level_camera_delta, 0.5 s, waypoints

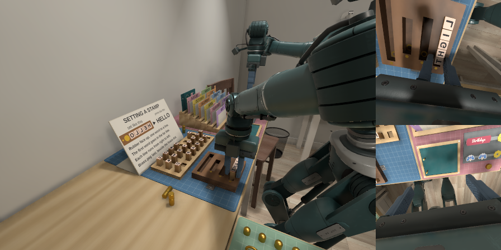R 273 156 791, 0 100 0, 38 0 92, 110. L 133 347 440, 0 100 0, 88 0 -47, 23. Base. Camera 387, 0 40 91, 100 1 0

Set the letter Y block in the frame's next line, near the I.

R500500500 L465467536499457500500 B500500500
